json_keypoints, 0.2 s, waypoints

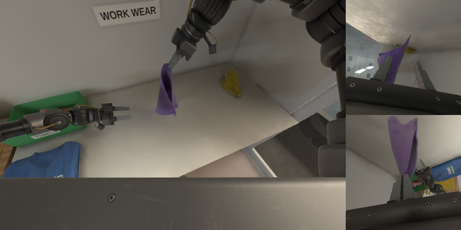R 537 4 404, 8 50 -87, -100 5 -6, 2. L 486 246 149, 34 -86 -37, 93 37 0, 50. Base. Head 0 56. Camera 121 0 667, 56 0 -83, 0 -100 0
{"right": {"points": [527.8, -55.3, 508.3, 548.6, 3.5, 405.2, 526.2, 4.7, 403.8]}, "left": {"points": [444.5, 349.3, 193.6, 518.6, 258.9, 149.0, 453.1, 232.8, 149.0]}, "base": [0.0, 0.0, 0.000], "head": [-0.001, 0.977]}

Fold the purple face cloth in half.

{"right": {"points": [528.6, -58.1, 508.6, 549.5, 0.5, 405.2, 525.8, 4.0, 405.3]}, "left": {"points": [444.6, 349.1, 193.6, 518.6, 258.7, 149.0, 453.1, 232.6, 149.0]}}
